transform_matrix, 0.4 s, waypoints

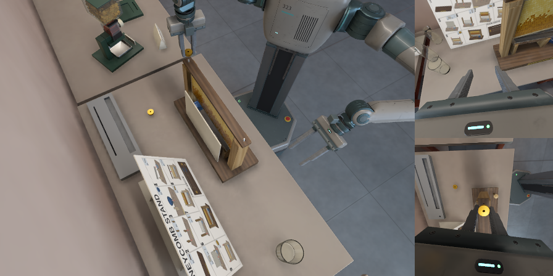R 419 -357 379, 0 0 -100, -69 72 0, 31. L 599 194 238, 54 -44 -72, -67 -74 -4, 66. Base. Camera 1086 12 1178, -39 -16 -91, -40 91 1
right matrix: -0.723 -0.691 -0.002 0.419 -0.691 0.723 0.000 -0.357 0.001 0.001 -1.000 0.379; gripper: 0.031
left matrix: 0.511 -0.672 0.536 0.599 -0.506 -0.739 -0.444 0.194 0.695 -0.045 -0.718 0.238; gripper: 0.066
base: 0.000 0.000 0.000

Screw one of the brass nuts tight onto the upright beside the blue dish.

right matrix: -0.723 -0.691 -0.002 0.420 -0.691 0.723 0.000 -0.357 0.001 0.001 -1.000 0.366; gripper: 0.024
left matrix: 0.511 -0.672 0.536 0.599 -0.507 -0.739 -0.444 0.194 0.695 -0.045 -0.718 0.238
